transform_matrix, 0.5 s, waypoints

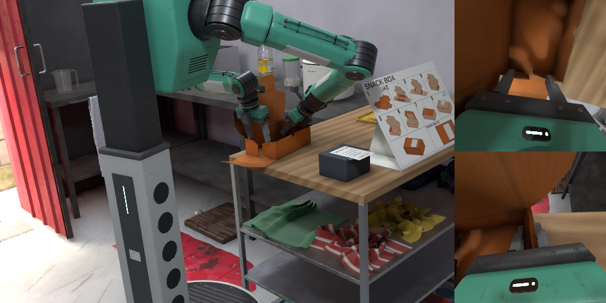R 550 -119 41, 6 70 -71, 100 -8 0, 24. L 344 -130 79, 25 -2 -97, -11 -99 -1, 68. Base. Camera -1125 -1146 629, 74 59 -32, 59 -80 -10
right matrix: 0.056 0.997 0.057 0.550 0.710 -0.080 0.700 -0.119 0.702 0.002 -0.712 0.041; gripper: 0.024
left matrix: 0.961 -0.113 0.254 0.344 -0.112 -0.994 -0.018 -0.130 0.254 -0.011 -0.967 0.079; gripper: 0.068
base: 0.000 0.000 0.000

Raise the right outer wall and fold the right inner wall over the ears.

right matrix: 0.060 0.996 0.066 0.555 0.707 -0.089 0.701 -0.120 0.705 0.005 -0.710 0.041; gripper: 0.000
left matrix: 0.962 -0.113 0.248 0.344 -0.108 -0.994 -0.036 -0.130 0.250 0.008 -0.968 0.069
